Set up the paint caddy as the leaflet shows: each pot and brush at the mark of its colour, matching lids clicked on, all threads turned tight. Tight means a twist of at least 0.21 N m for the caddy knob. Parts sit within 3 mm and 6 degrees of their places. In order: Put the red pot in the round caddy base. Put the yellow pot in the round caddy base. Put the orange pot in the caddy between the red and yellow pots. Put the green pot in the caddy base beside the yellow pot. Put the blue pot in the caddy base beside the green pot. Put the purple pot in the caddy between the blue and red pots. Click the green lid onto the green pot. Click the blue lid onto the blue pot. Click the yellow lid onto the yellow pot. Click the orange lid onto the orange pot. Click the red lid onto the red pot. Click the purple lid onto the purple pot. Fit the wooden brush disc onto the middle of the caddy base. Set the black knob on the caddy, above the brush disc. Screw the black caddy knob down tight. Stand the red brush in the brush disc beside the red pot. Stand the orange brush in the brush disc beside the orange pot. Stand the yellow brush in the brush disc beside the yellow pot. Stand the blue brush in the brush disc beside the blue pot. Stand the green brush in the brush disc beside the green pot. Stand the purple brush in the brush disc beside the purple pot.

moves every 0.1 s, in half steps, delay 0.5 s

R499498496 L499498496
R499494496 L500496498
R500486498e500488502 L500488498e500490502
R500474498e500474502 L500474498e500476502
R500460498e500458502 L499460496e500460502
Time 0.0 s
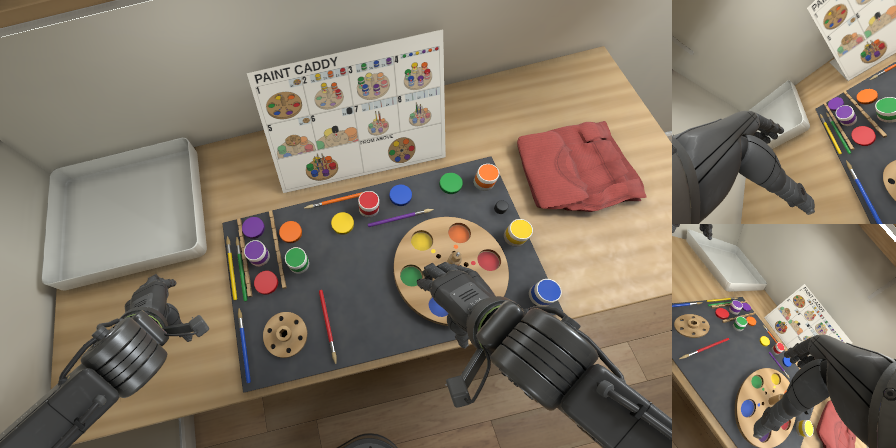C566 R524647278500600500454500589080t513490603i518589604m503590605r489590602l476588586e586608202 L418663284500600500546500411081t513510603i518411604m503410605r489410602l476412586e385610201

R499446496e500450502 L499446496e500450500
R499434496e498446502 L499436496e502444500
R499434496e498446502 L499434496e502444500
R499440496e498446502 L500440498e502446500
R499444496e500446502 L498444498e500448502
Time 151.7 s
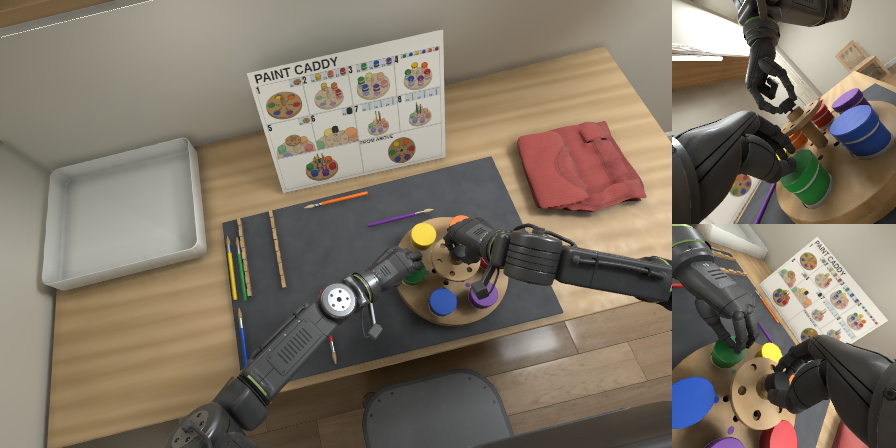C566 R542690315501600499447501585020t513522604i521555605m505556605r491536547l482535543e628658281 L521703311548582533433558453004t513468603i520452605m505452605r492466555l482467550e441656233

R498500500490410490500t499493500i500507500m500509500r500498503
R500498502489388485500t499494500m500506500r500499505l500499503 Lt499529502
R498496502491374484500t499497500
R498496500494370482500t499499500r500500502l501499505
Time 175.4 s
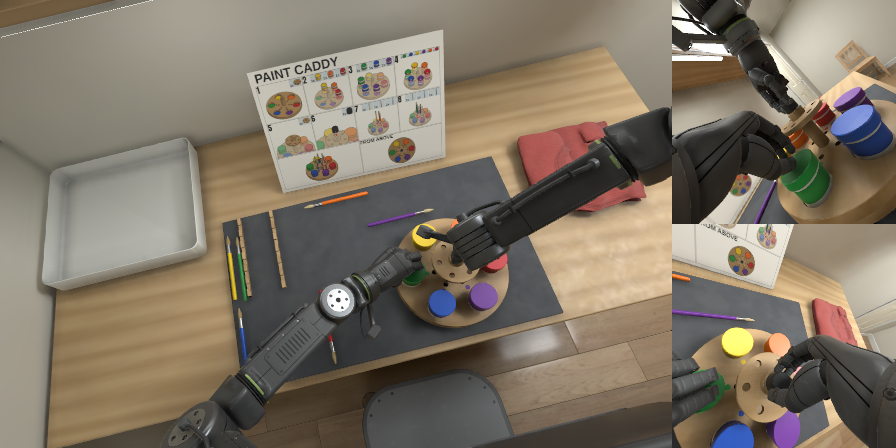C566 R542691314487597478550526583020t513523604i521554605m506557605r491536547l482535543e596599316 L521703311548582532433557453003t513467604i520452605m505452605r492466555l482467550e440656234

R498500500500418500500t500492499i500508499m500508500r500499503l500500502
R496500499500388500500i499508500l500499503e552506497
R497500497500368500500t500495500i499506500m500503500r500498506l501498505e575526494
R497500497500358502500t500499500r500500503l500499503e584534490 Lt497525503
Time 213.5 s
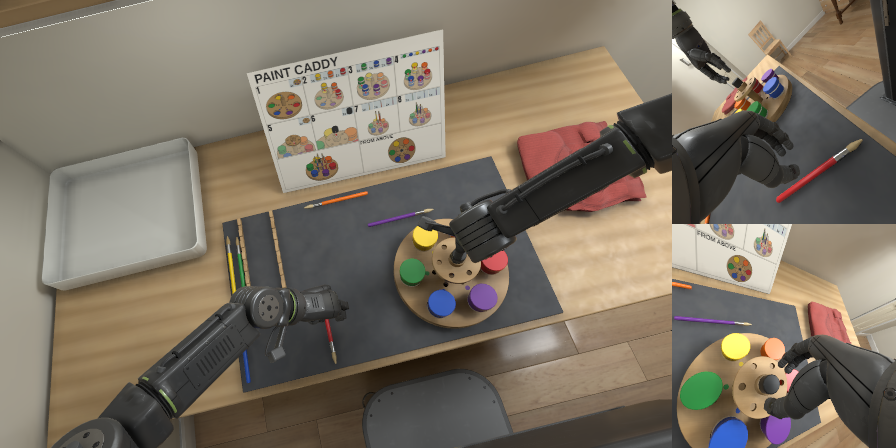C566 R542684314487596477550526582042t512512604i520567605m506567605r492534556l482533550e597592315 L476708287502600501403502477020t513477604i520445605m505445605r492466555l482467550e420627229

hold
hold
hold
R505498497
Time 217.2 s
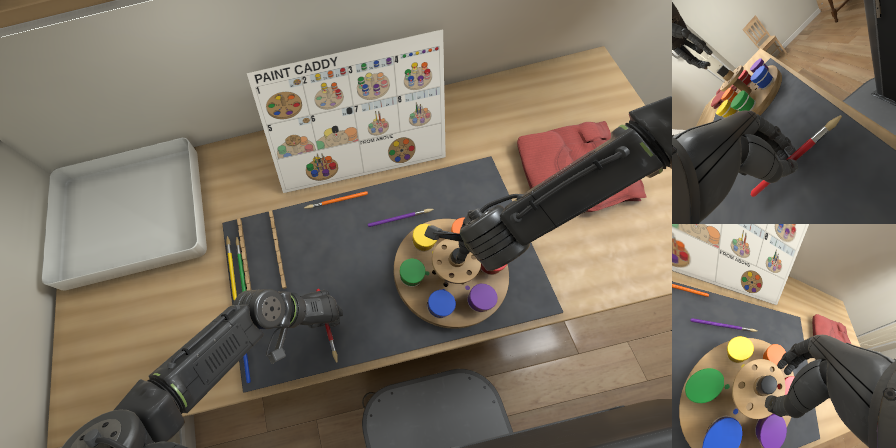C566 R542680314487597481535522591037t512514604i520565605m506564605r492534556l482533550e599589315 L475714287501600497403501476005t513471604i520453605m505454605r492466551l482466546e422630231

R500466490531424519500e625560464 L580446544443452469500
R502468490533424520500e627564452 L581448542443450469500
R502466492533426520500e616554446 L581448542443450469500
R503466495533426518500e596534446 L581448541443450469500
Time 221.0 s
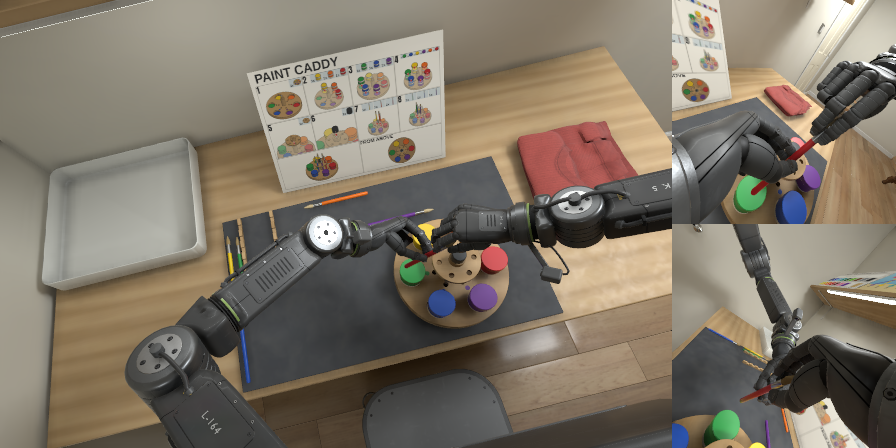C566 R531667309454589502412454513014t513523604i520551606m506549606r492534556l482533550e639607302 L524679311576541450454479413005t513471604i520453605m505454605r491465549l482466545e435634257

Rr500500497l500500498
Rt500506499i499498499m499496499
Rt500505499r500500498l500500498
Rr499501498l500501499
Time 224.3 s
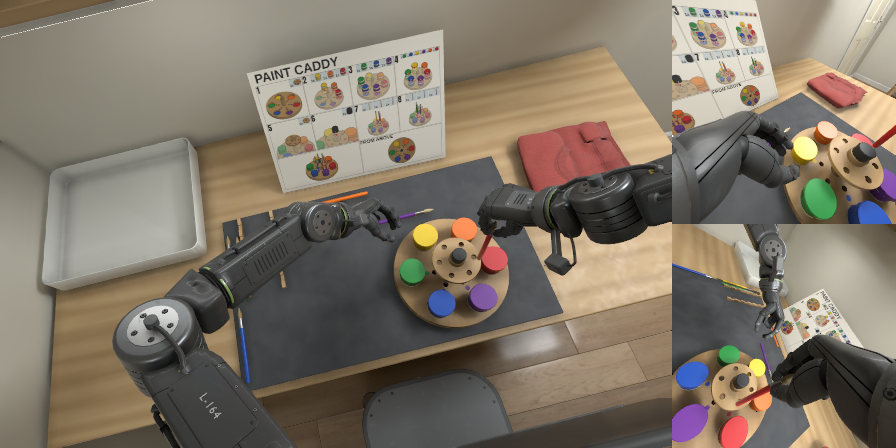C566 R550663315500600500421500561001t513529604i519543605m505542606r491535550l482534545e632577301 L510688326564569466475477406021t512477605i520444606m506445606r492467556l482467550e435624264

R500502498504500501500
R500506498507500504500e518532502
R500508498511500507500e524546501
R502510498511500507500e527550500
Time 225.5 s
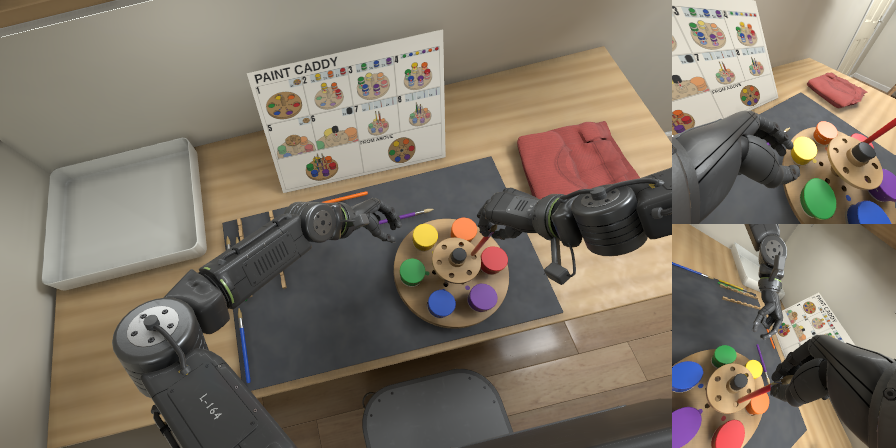C566 R551665315496600506421493561001t512529605i519543605m505542606r492535550l482534545e637586302 L511688326564569466475477406021t512477605i520444606m506445606r492467556l482467550e435624264

hold
hold
Rt502506499i500497499m500499500
hold
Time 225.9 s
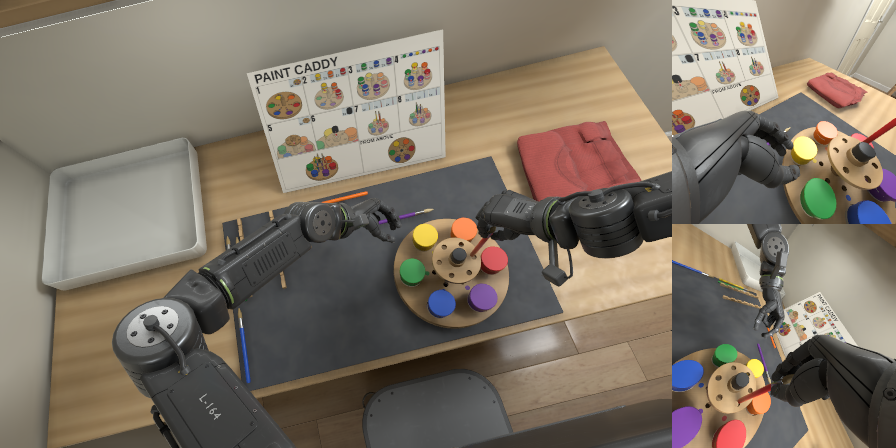C566 R550667315496600506421493561001t511529605i519543605m505542605r492535550l482534545e638591302 L511688326564569466475477406021t512477605i520444606m506445606r492467556l482467550e435624264

R500496498
R500482498e511502494
R500472498t502505498i498496498e514504491
R501470496t502503498m500499499e514502491
R501476496i499496499r500500501e508502493
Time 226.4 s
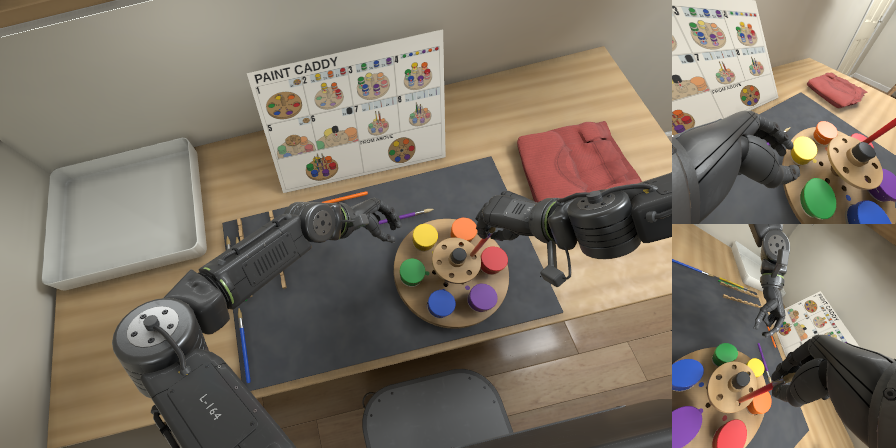C566 R550668315496600506421493561000t510529605i520544605m505540605r492535550l482534545e638592302 L511688326564569466475477406021t512477605i520444606m506445606r492467556l482467550e435624264

Rt502504499i499497499l500500501e509506496
Ri499496498
hold
hold
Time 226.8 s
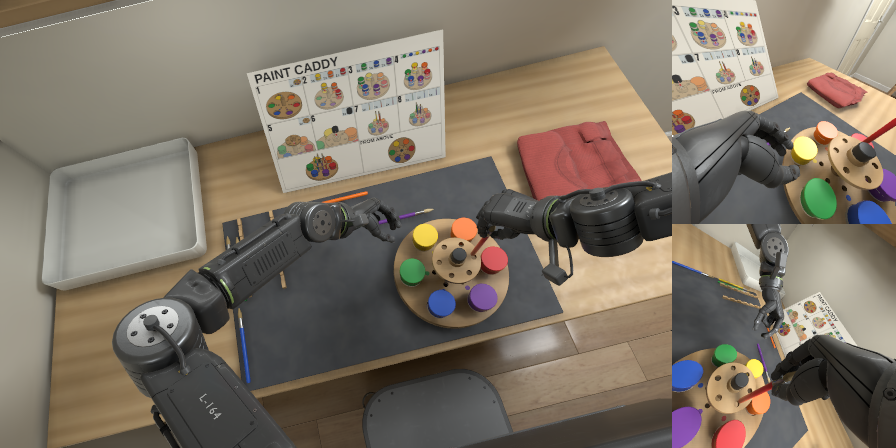C566 R550666315496600506421493561000t511530605i520544605m505541605r492535550l482534545e640592301 L510689326564569466475477406021t512477605i520444606m506445606r492467556l482467550e435624264

hold
Rm500501500r500499500
hold
hold
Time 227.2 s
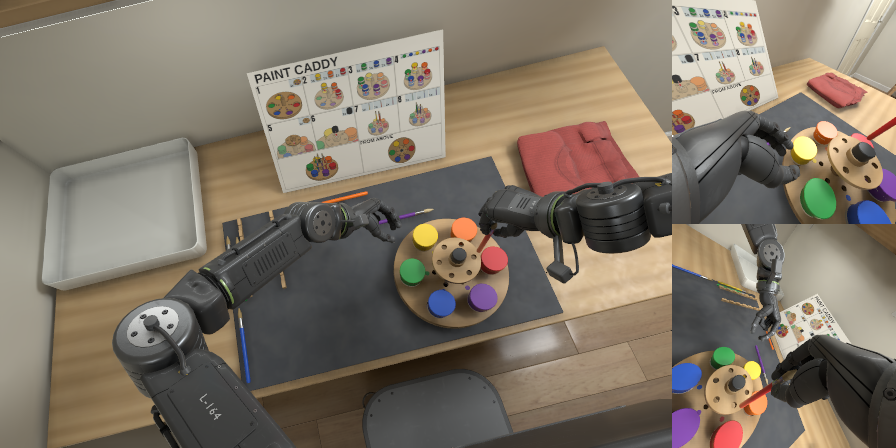C566 R550663315496600506421493561000t512529604i520544605m505540604r492535550l482534546e641593300 L511688326564569466475477406021t512477605i520444606m506445606r492467556l482467550e435624264

R502510498496500501500
R502518498494500501500
R502520498494500501500
R502516498
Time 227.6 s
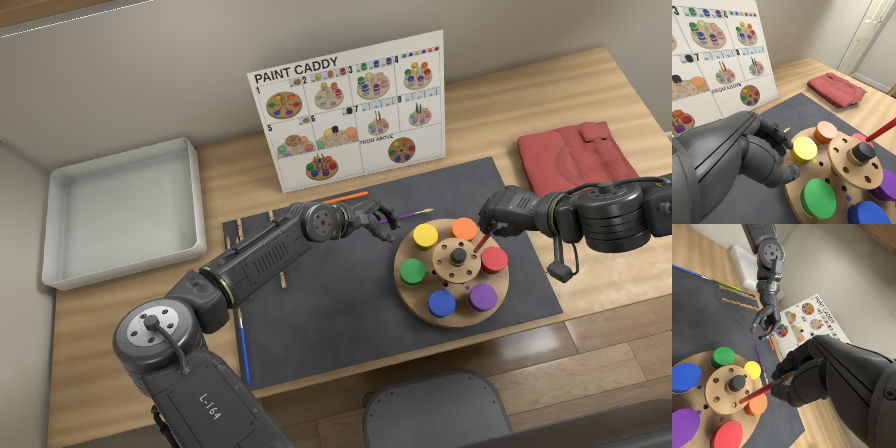C566 R551663315496600506421493561000t512529604i520544605m505540604r492535551l482534546e641593300 L511688326564569466475477406021t512477605i520444606m506445606r492467556l482467550e435624264

R500514498
R501514496
R500514498
R500514498
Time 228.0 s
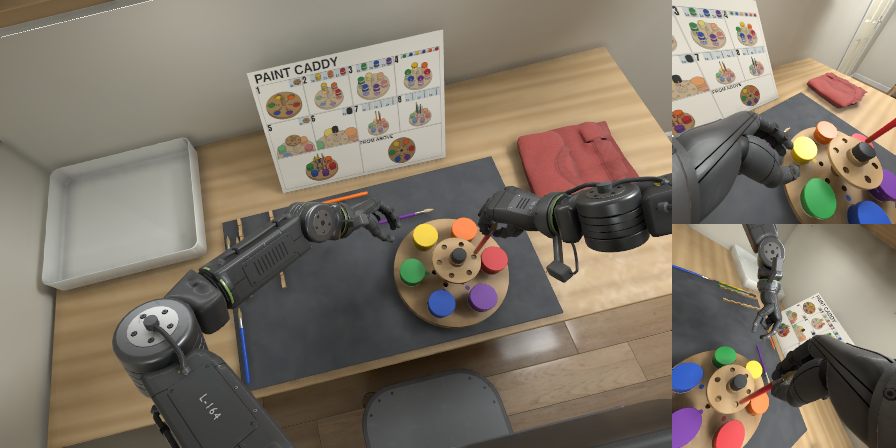C566 R551664315496600504421494561001t512529604i520544605m505541604r492534551l482534546e642594300 L510688326564569466475477406021t512477605i520444606m506445606r492467556l482467550e435624264

hold
hold
hold
hold
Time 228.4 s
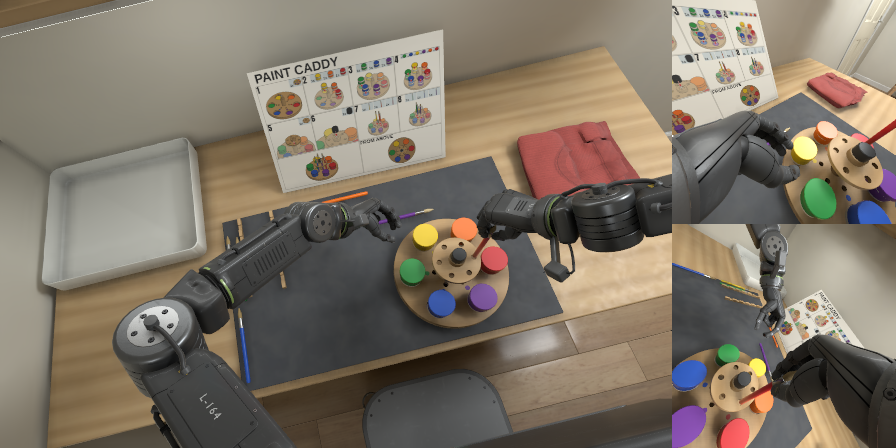C566 R551667315496600503421495561001t512529604i520544605m505541604r492534551l482534546e641596300 L511688326564569466475477406021t512477605i520444606m506445606r492467556l482467550e435624264

R500510498498500500500t503505499i499495499m500500501
R498522500
R498536500
R500548500
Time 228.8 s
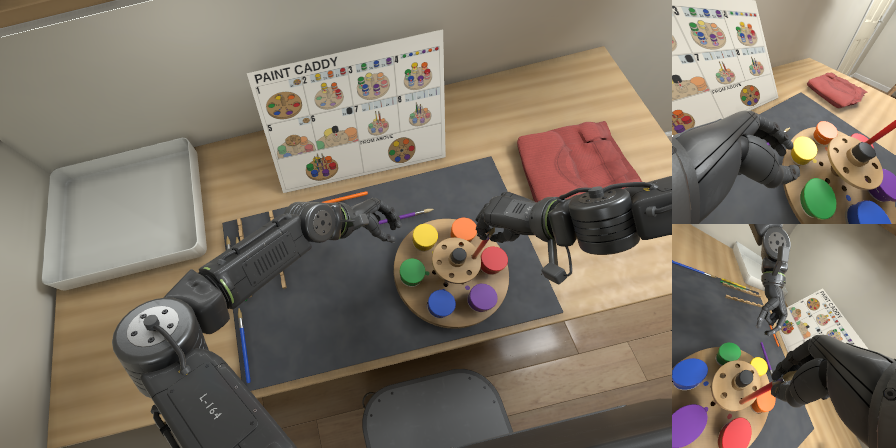C566 R551669315496600503421495561001t512529604i520544605m505541604r492534551l482534546e641597301 L511688326564569466475477406021t512477605i520444606m506445606r492467556l482467550e435624264

R500554498
R500556498
R501548496500500500500
R500538498e490522506
R500526498e490510506
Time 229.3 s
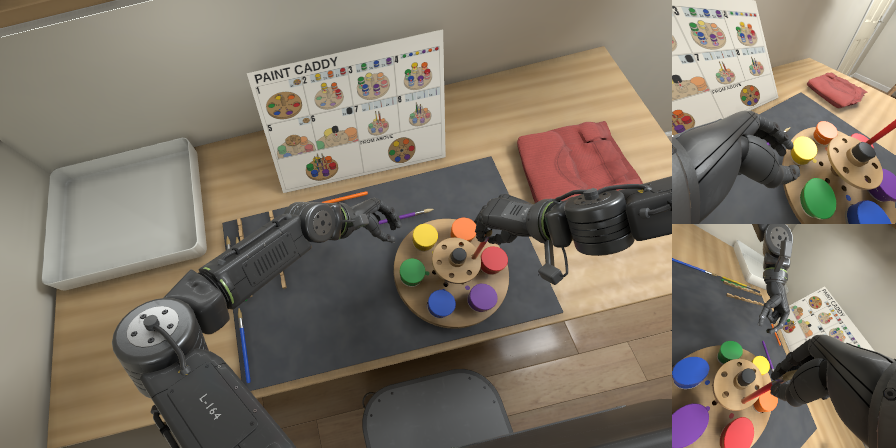C566 R551672315496600502421496561000t513530604i521544606m505541605r492534551l482534546e640599301 L510688326564569466475477406021t512477605i520444606m506445606r492467556l482467550e435624264

R500518498e491510504
R501516496
R501514496
R500512498
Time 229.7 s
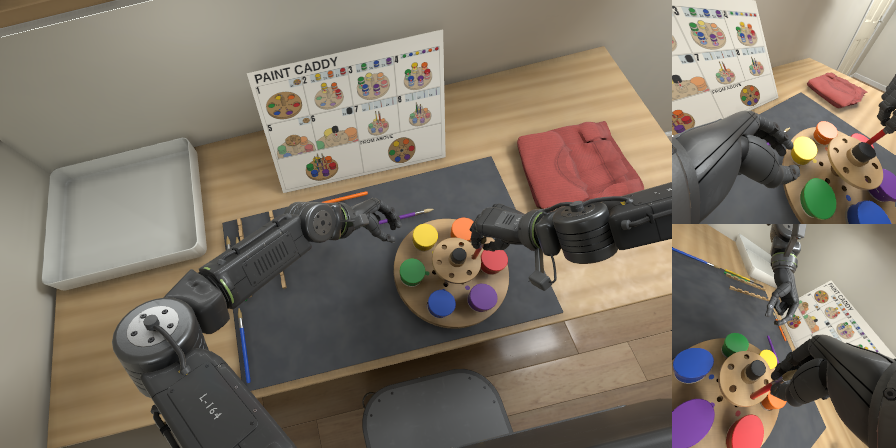C566 R551682315496600502421496561000t513530604i521544606m505541605r492534551l482534546e639606302 L511688326564569466475477406021t512477605i520444606m506445606r492467556l482467550e435624264

R500512498t501504499
Rt501505499
Ri498494497m500499499r500501499l500500499
Rt500505498m500498499
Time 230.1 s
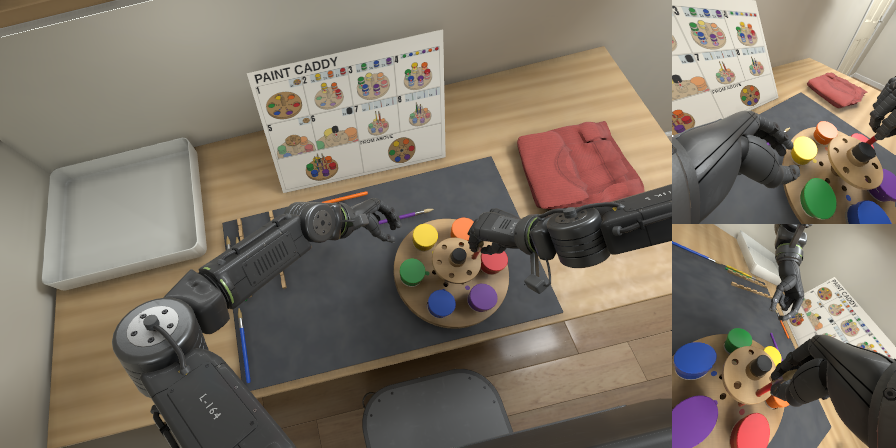C566 R551686315496600502421496561000t513530604i521544606m505541605r492534551l482534546e638608303 L510689326564569466475477406021t512477605i520444606m506445606r492467556l482467550e435624264

Rt500506498i499496499m500497499
hold
hold
R500488498
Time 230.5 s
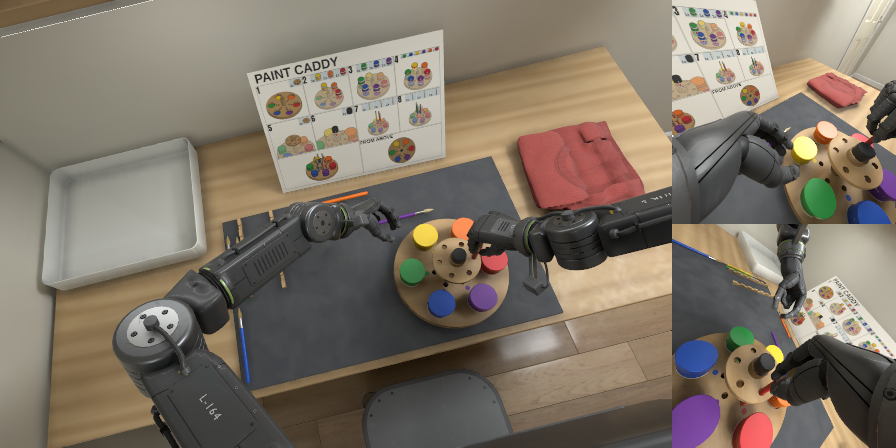C566 R551687315496600502421496561000t513530604i520544606m505541605r492534551l482534546e638609303 L510688326564569466475477406021t512477605i520444606m506445606r492467556l482467550e435624264

R500474498
R500452500t500505499
R500432498i499497499m500499499
R500420498l500500501e510440494
R501418496r500499501
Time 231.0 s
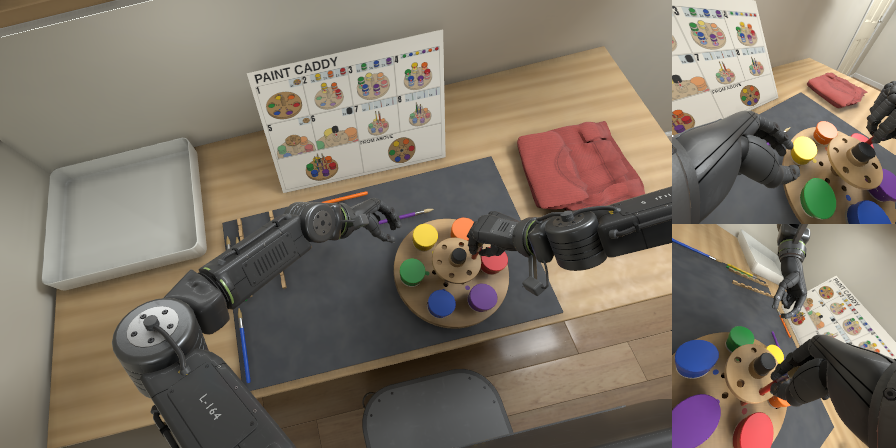C566 R551688315496600502421496561000t513530604i521544606m505540605r492535550l482534545e638609303 L510688326564569466475477406021t512477605i520444606m506445606r492467556l482467550e435624264

R500426498m500498499
R500438498t500506498i498496498
R500454498t500505498r500500499
R500468498
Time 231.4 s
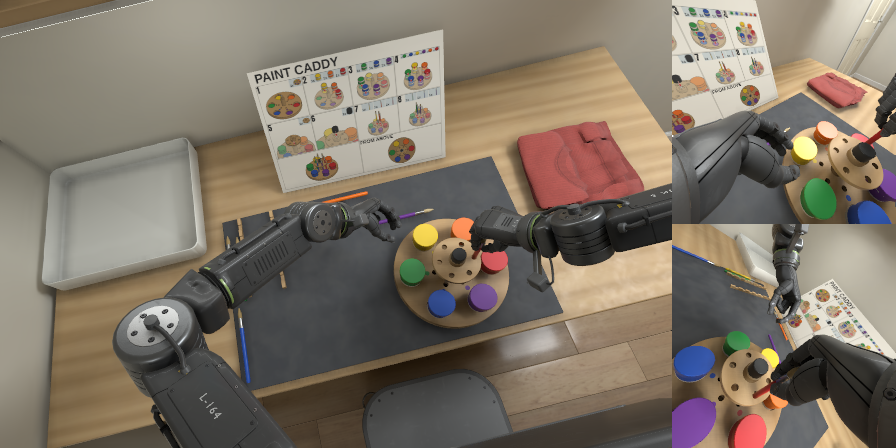C566 R551683315496600502421496561000t513530604i521544606m505540605r492535550l482534545e639605302 L511689326564569466475477406021t512477605i520444606m506445606r492467556l482467550e435624264

R498482498t499504499i499496499m500499500r500501500
R498490498r500500501l501500500
hold
R500498498
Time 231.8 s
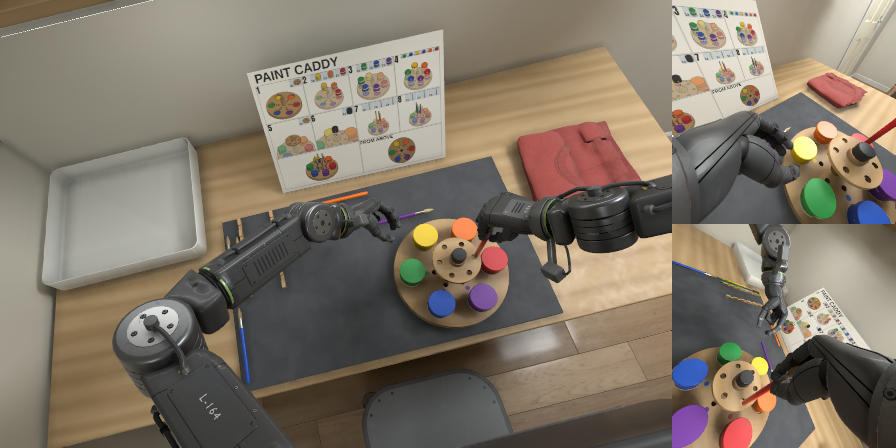C566 R551668315496600502421496561000t514530605i521544606m505540605r492534551l482534546e641596301 L510688326564569466475477406021t512477605i520444606m506445606r492467556l482467550e435624264

hold
hold
hold
R503508497500500502500
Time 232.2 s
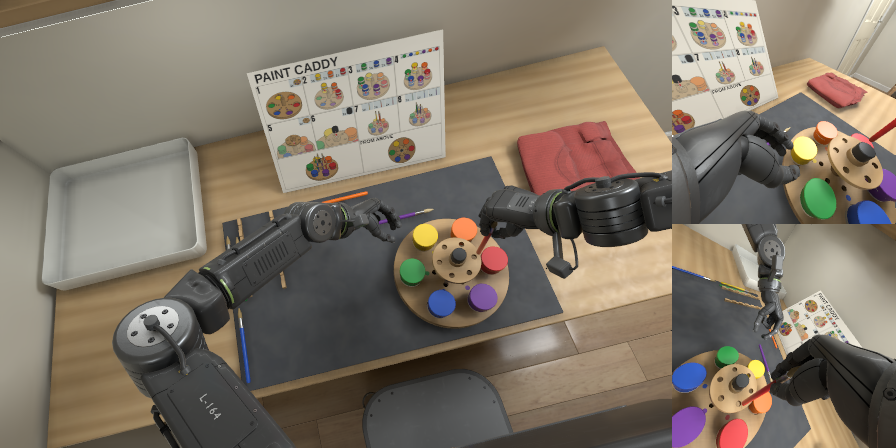C566 R551664315496600502421496561000t514530604i521545606m505539605r492535550l482534546e641593300 L511688326564569466475477406021t512477605i520444606m506445606r492467556l482467550e435624264

R503516497499500504500
R505520497501500506500
R505522497501500506500
R505518497
R503516497
R500512498500500502500
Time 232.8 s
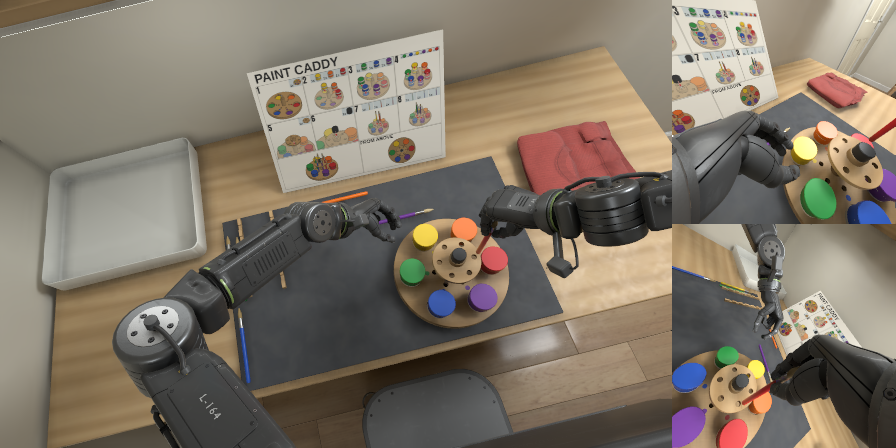C566 R551664315496600501421496561000t514530605i521544606m505539605r492535551l482534546e642594300 L511688326564569466475477406021t512477605i520444606m506445606r492467556l482467550e435624264

R500512498
R500514498
R500514498
R500510498
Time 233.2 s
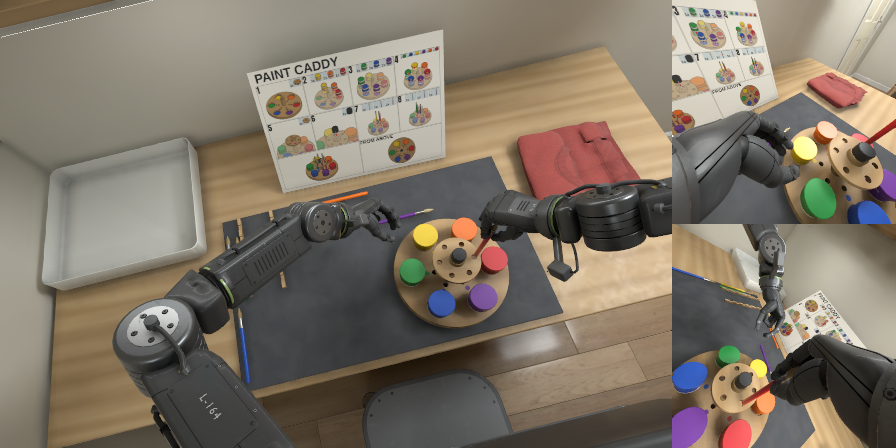C566 R551668315493600501421493561000t514530605i521544606m505539605r492535551l482534546e643597299 L511688326564569466475477406021t512477605i520444606m506445606r492467556l482467550e435624264

hold
hold
hold
R498508498
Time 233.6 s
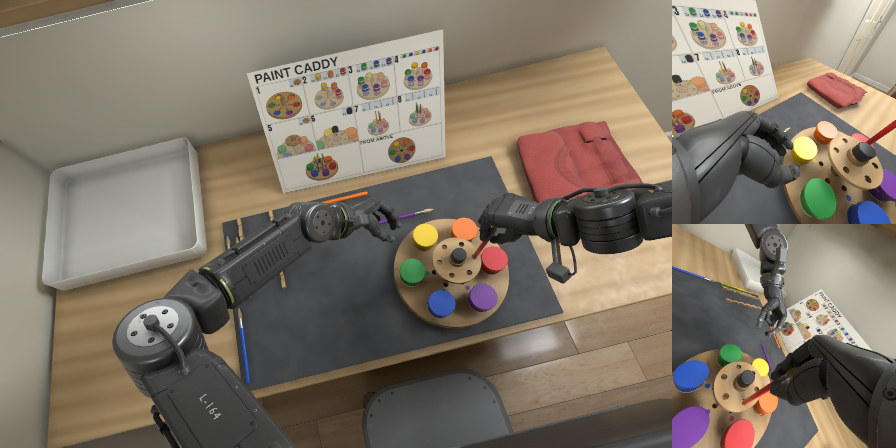C566 R552670315492600501421493561000t514530605i521544606m505539605r492535551l482534546e644599299 L510688326564569466475477406021t512477605i520444606m506445606r492467556l482467550e435624264

R496520499498500498500
R496534499e480514514
R498546500
R500552498
R501550496
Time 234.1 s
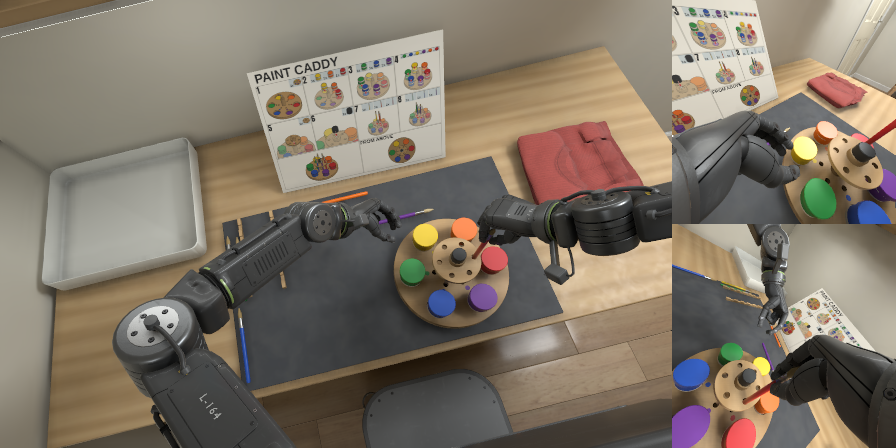C566 R552672315492600501421493561000t514530605i521544606m505539605r492535551l482534546e643600299 L511688326564569466475477406021t512477605i520444606m506445606r492467556l482467550e435624264

R501542496
R501530496
R500518498
hold
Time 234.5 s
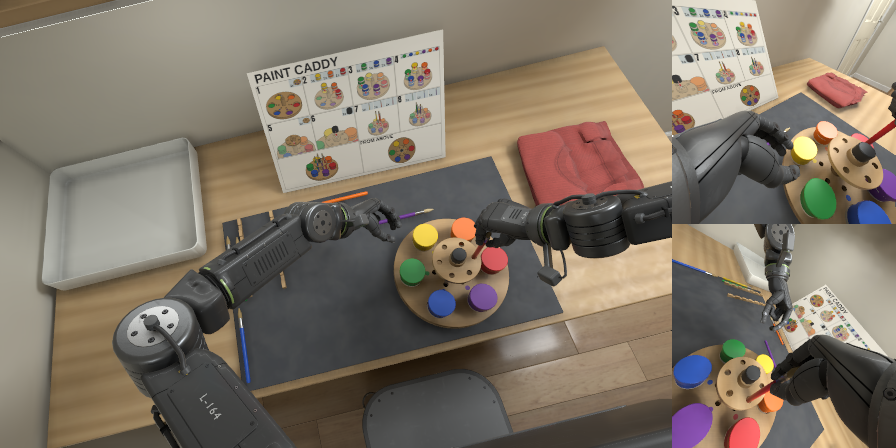C566 R551677315493600500421494561000t514530605i521544606m505539605r492535551l482534546e641603301 L511689326564569466475477406021t512477605i520444606m506445606r492467556l482467550e435624264

hold
hold
R500500498500500502500
R500502498
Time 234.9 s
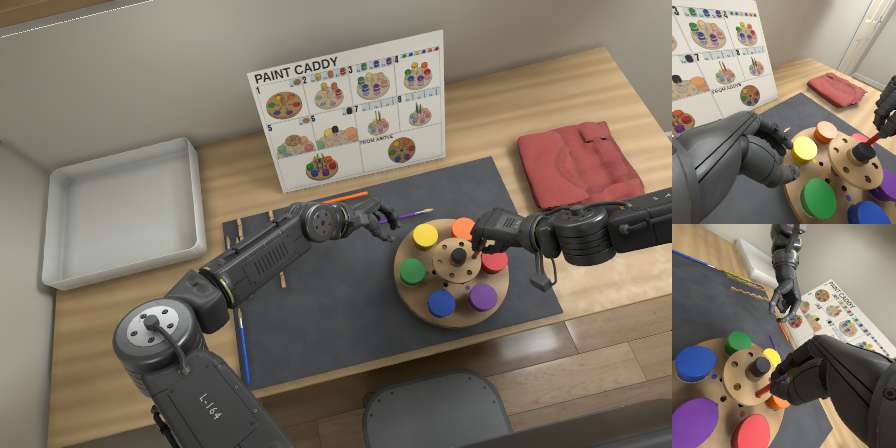C566 R551685315493600500421494561000t514530605i521544606m505539605r492535551l482534546e640608301 L511688326564569466475477406021t512477605i520444606m506445606r492467556l482467550e435624264

R500506498
R500508498500500502500
R500510498
R500510500
R500512498
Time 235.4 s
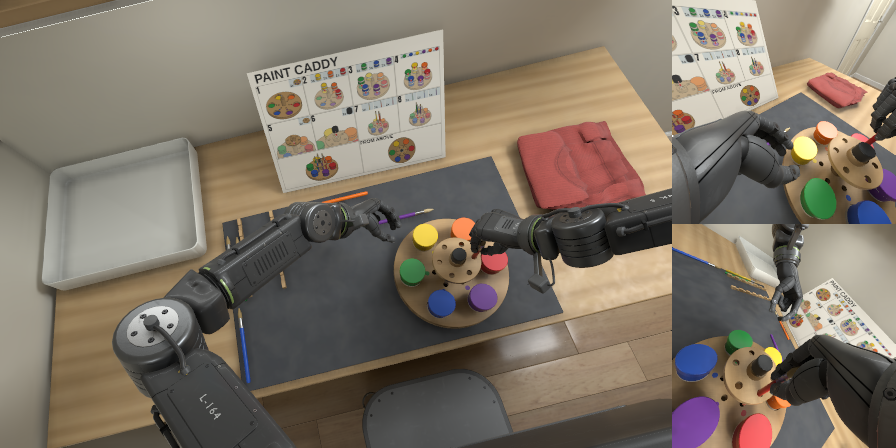C566 R551686315493600500421494561000t514530605i521544606m505539605r492535551l482534546e640609301 L510688326564569466475477406021t512477605i520444606m506445606r492467556l482467550e435624264

R500512498
R500512498
R500510498
hold
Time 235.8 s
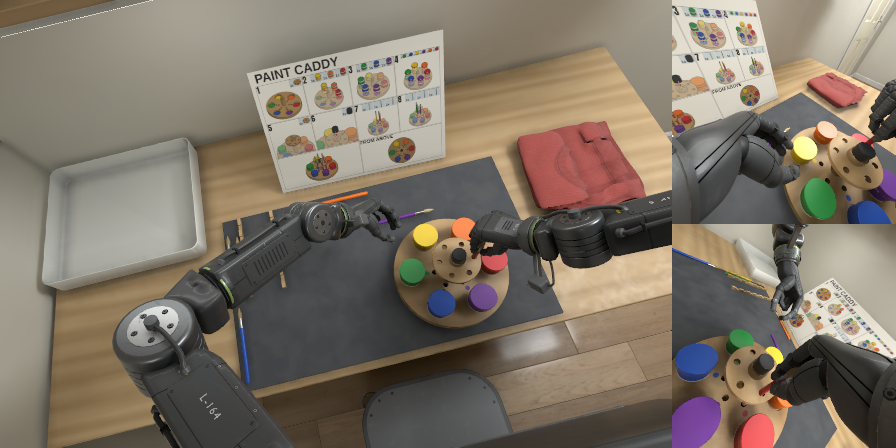C566 R551687315492600500421493561000t514530605i521544606m505539605r492535551l482534546e640610301 L511688326564569466475477406021t512477605i520444606m506445606r492467556l482467550e435624264

hold
hold
hold
L492504508501498504500t500499500
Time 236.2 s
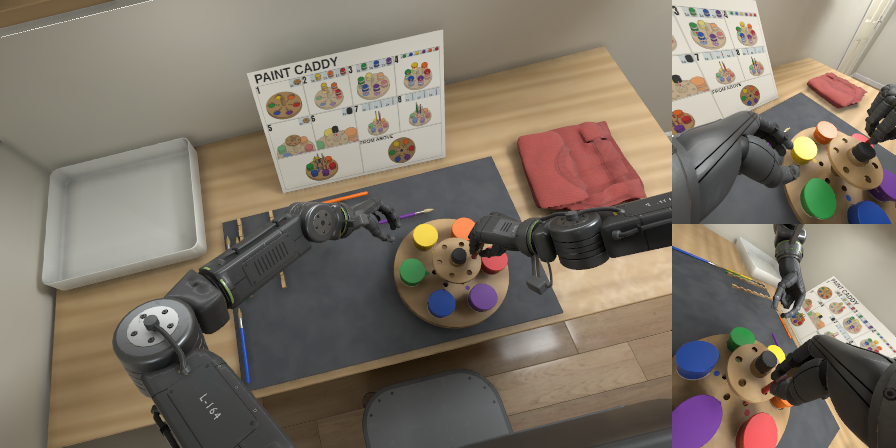C566 R551689315491600500421493561000t514530605i521544606m505539605r492535551l482534546e640612301 L511688326564569466475477406021t512477605i520444606m506445606r492467556l482467550e435624264

L481508520504496511500
L465516539507490522500
L451524555509486533500e522464538
L438530574514478548500
L430536585518474559500
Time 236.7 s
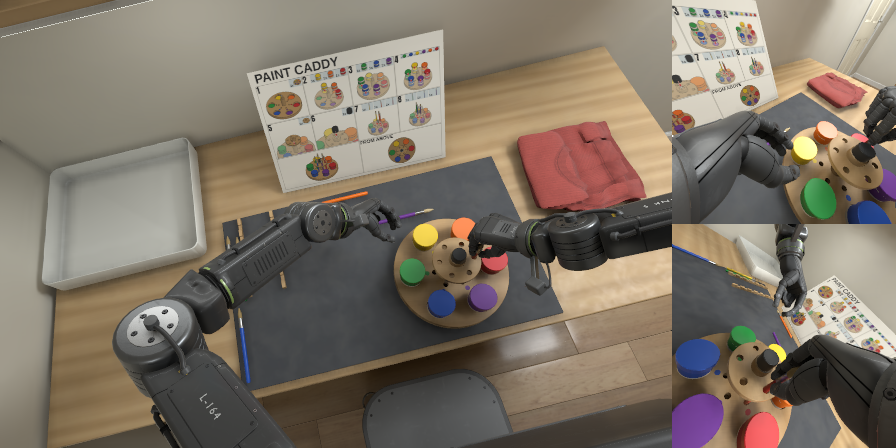C566 R551690315491600500421493561000t514530605i521544606m505539605r492535551l482534546e640612301 L511688326564569466475477406021t512477605i520444606m506445606r492467556l482467550e435624264

L424538592522472566500
L422538593524470569500
L427540588523472564500
L438544578520474556500
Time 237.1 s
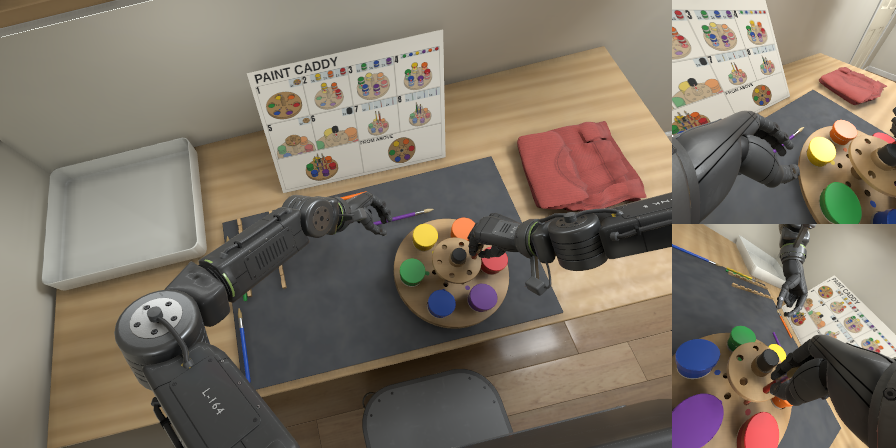C566 R551690315491600500421493561000t514530605i521544606m505539605r492535551l482534546e640612301 L505692332558576471482477404020t512477605i520444606m506445606r492467556l482467550e437621267

L452548561515480544500
L466546544512486531500
L478540524508492520500
L490532510e524542501
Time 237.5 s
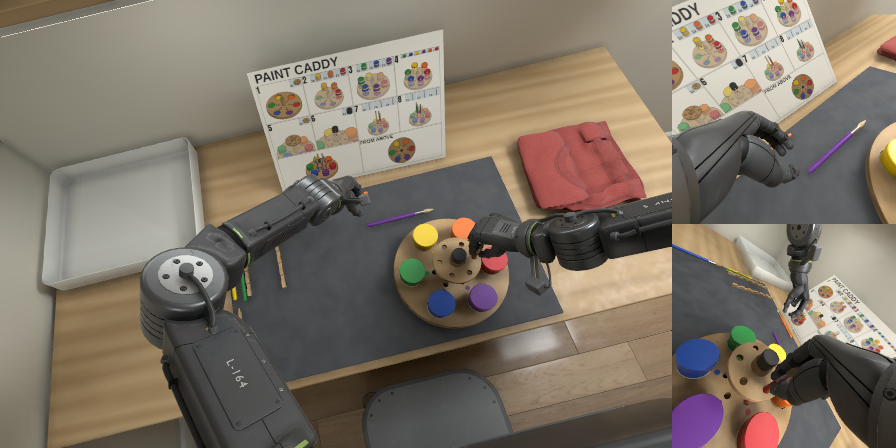C566 R551690315491600500421493561000t514530605i521544606m505539605r492535551l482534546e640612301 L494698345535592484501483401020t512476605i520444606m506445606r492467555l482467550e446613277

L496520501
L498510498
hold
hold
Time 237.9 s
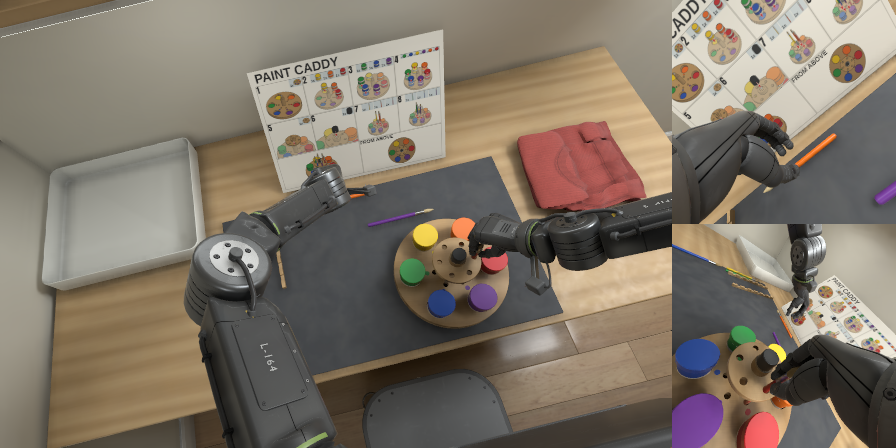C566 R551690315491600500421493561000t514530605i521544606m505539605r492535551l482534546e640612301 L482707360505600497519496402020t512476605i520444606m506445606r492467555l482467550e456619282

hold
hold
hold
hold
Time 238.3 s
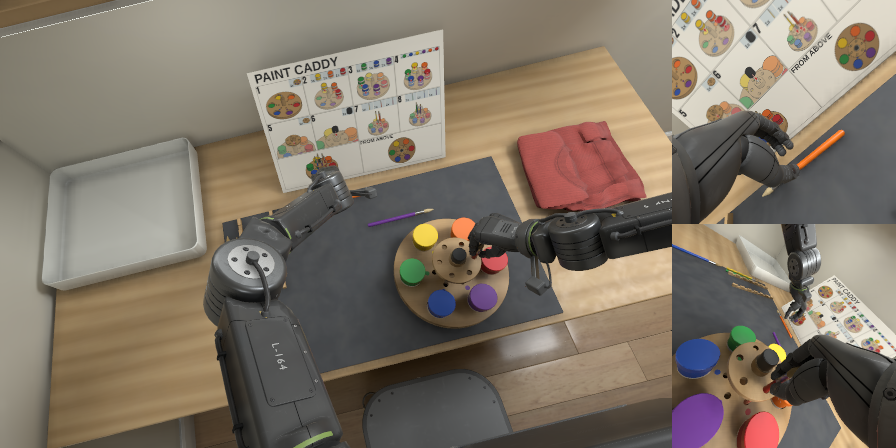C566 R551690315491600500421493561000t514530605i521544606m505539605r492535551l482534546e640612301 L480712361500600499521499402020t512476605i520444606m506445606r492467555l482467550e459624282

L499498496
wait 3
L498510498
L501522496500498498500
L501532496
L500532498
L500528498
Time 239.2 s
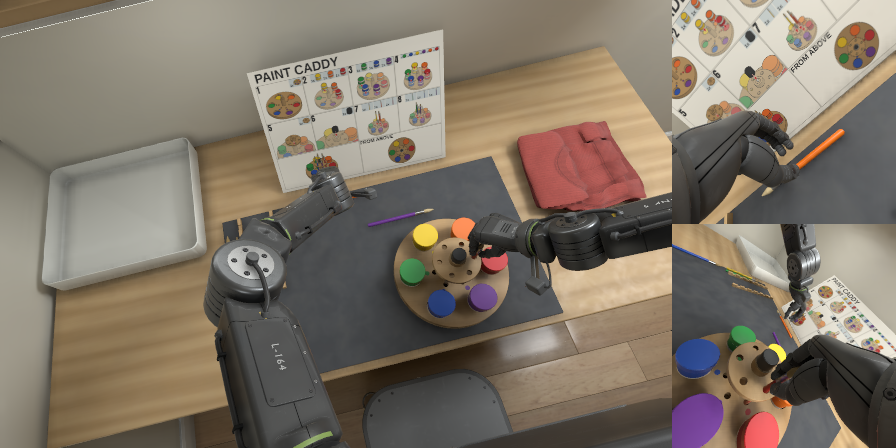C566 R551690315491600500421493561000t514530605i521544606m505539605r492535551l482534546e640612301 L480712361500600499521499402020t512476605i520444606m506445606r492467555l482467550e459624282

L500522498
L501514496
hold
hold
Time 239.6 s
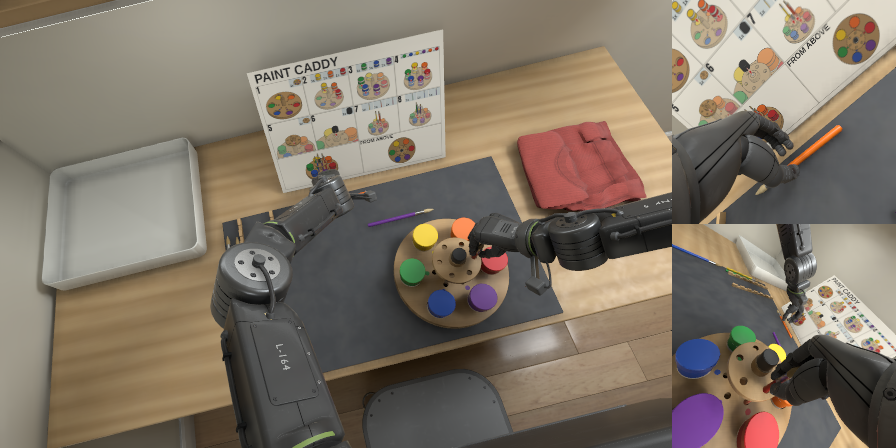C566 R551690315491600500421493561000t514530605i521544606m505539605r492535551l482534546e640612301 L480715361501600499521499402020t512476605i520444606m506445606r492467555l482467550e460627282

Li499500500
hold
Li499501500
hold
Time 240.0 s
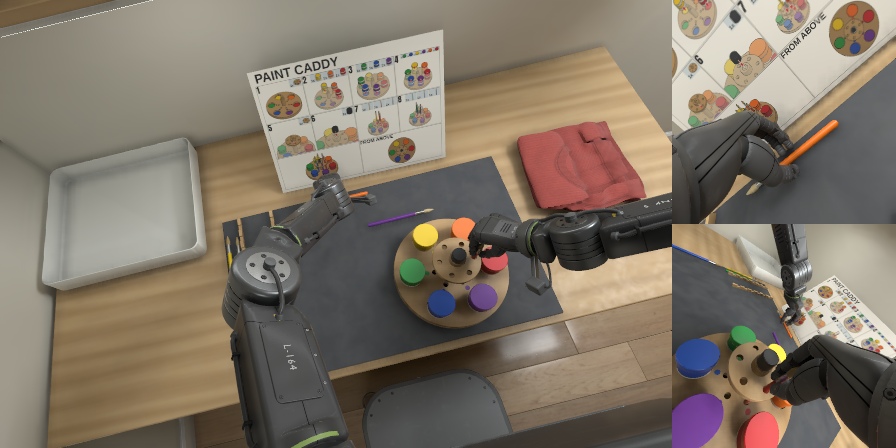C566 R551690315491600500421493561000t514530605i521544606m505539605r492535551l482534546e640612301 L480719361501600500521499402019t512476605i520445605m506445605r492467555l482467550e463630282

L499500496
hold
Li500501500
Rt498505499i499497499m500499499 Lm499500500
Lt501501500
hold
Lt501500500i501501499
Rt499503499i499497499 Lt500497500i500504500m501503500
Rt500501500i500499500m500499500 Lt499495500i500505500m501505500
Rt500499500i500501500m500501500 Li500505500
